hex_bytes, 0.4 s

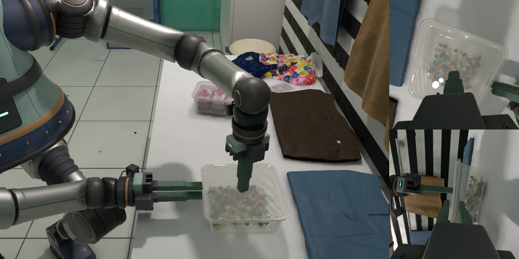R 7 588 602, 100 1 4, -1 100 0, 18. L 109 573 602, 0 100 0, -90 0 -43, 0. Camera 656, 0 57 82, 100 0 0

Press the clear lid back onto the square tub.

7FA804755800800800C6D7FF8008A9800800800FFF
